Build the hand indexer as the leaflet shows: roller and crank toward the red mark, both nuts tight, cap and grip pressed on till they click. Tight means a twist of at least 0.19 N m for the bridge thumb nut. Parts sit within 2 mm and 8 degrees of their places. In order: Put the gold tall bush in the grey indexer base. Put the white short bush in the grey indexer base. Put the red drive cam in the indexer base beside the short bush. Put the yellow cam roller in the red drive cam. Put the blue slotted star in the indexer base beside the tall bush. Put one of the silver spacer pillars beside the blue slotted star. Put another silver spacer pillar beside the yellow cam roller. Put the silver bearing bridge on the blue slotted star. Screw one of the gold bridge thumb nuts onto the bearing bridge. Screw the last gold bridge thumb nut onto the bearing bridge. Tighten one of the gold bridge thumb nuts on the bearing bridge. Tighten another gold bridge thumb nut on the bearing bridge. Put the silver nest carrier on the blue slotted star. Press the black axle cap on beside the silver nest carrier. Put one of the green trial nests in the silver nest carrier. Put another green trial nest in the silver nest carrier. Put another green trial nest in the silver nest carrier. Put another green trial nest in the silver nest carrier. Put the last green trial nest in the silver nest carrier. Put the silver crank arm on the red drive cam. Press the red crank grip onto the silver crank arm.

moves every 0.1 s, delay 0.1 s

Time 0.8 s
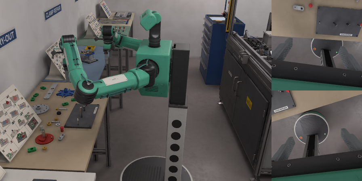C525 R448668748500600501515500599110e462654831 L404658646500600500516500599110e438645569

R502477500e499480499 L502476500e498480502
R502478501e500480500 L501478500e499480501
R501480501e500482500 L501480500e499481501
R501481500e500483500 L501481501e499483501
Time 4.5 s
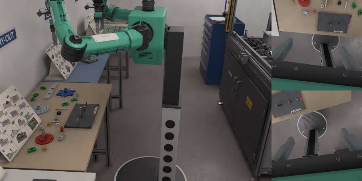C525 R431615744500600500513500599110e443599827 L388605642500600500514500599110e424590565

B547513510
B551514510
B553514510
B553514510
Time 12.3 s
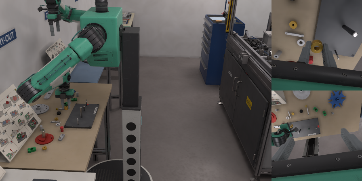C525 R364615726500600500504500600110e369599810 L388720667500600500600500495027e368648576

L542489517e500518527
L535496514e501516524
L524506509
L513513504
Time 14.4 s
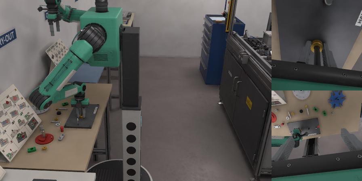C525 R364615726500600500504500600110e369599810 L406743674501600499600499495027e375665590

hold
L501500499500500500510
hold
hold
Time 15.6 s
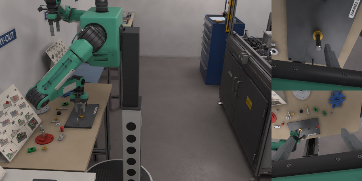C525 R364615726500600500504500600110e369599810 L405730671501600500600499494037e373660585

L463501477e493474474
L455504478e493473477
L453507480500500501500e495476480
L456510483e497481485
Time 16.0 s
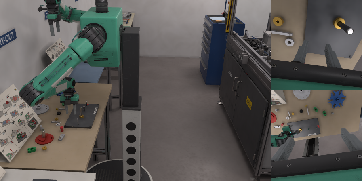C525 R364615726500600500504500600110e369599810 L387730660501600500600499494040e370648572

L462514486e498488490
L472517489e500495495
L485520493500499500500e501502500
L494516497
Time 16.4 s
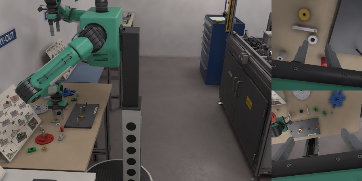C525 R364615726500600500504500600110e369599810 L372737654500600500600500494040e370645569

L499507499
hold
hold
hold
L502507500
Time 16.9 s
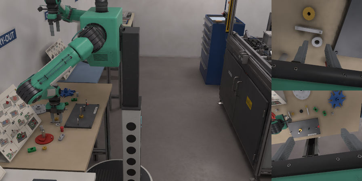C525 R364615726500600500504500600110e369599810 L371740654500600500600500495040e370646570

L502514500
L501513500
L500508500
hold
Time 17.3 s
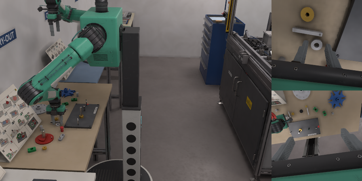C525 R364615726500600500504500600110e369599810 L371745654500600500600500495040e371648571

L502501500
L501500500501500500460
L501499500
hold
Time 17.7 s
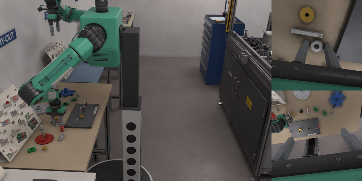C525 R364615726500600500504500600110e369599810 L371746654500600501600500495026e372648571

hold
hold
hold
L503484502
L506470506
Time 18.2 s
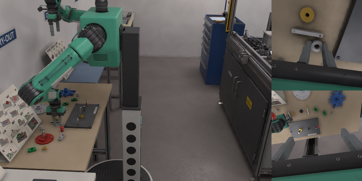C525 R364615726500600500504500600110e369599810 L372743655500600501600500495026e371648570

L513469515
L522474524
L529479533e489510528
L534484539e489515537
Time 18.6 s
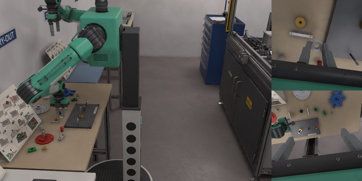C525 R364615726500600501504499600110e369599810 L378733662500600501600500495026e369647573

L536487542
L536489542
L536491541
L536492540
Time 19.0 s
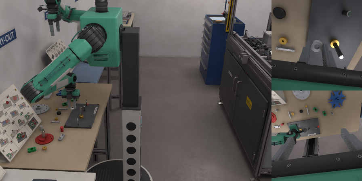C525 R364615726500600500504500600110e369599810 L396727682500600500600500495026e367658595

L532497536
L527503530
L518511519
L510516509
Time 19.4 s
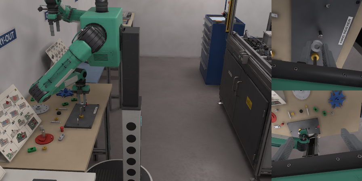C525 R365615726500600500504500600110e369599810 L406728695500600500600500495026e369665608

L504511503
hold
hold
hold
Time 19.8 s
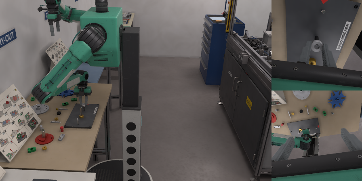C525 R364615726500600500504500600110e369599810 L408731697500600501600500495026e371667611

hold
hold
L501500498
hold
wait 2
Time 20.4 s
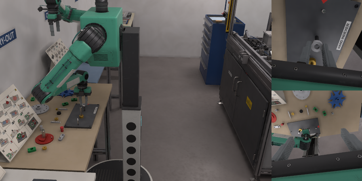C525 R364615726500600500504500600110e369599810 L408732696500600500600500495026e371667611

L501503499
L501507499
L501510499e500500501
L501512499
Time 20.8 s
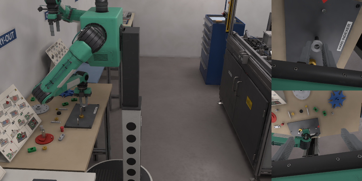C525 R364615726500600500504500600110e369599810 L408734696500600501600500495026e372668611

L501517499
L501521498
L502516498
L501510498
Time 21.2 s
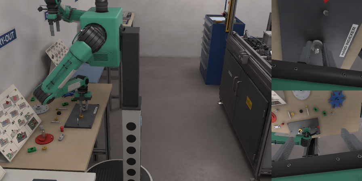C525 R364615726500600500504500600110e369599810 L408742697500600501600500495025e374670611

L501505498
hold
hold
L501500498500500500512
hold
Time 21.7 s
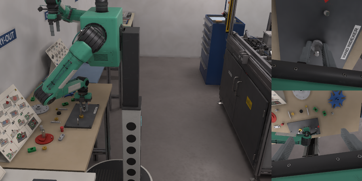C525 R364615726500600500504500600110e369599810 L408743697500600501600500495025e374670611

L501500499
hold
R501508497500499500500e502500502 L501492499
R500523494500497500500e505498506 L501479498
